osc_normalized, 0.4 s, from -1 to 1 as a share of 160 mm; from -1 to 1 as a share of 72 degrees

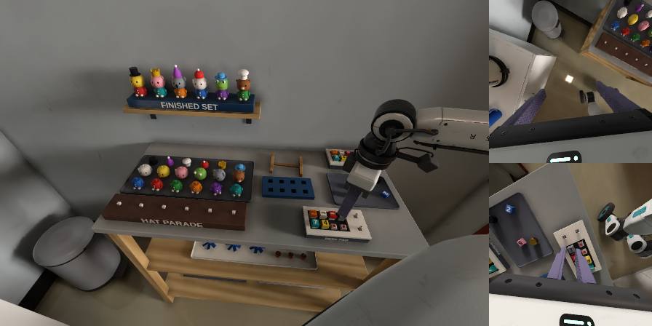R 301 -428 64, 0 0 -100, -40 92 0, 23. L 508 302 311, 0 0 -100, 0 -100 0, 128. Base. Head -29 42. Camera 143 -40 515, 65 -36 -67, -48 -88 0

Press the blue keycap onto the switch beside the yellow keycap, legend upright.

[-0.011, -0.501, 0.005, -0.001, 0.003, -0.597, 0.64, 0.000, 0.000, 0.000, 0.000, 0.000, 0.000, -1.00, 0.000, 0.000, 0.000, 0.000, 0.000]
